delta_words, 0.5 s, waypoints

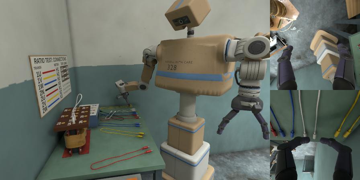R -67 483 1369, 36 93 6, -17 0 99, 25, tips 0 -21 130, 0 21 130. L 391 295 497, 0 100 0, -96 0 28, 126, tips 0 75 146, 0 -74 147. Base. Camera 531, -1 23 97, 100 3 0

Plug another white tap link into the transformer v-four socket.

R right 35 down 12 away 4 cw 1 tipright 1 open 1t500499500i500501500 L right 0 B500500500
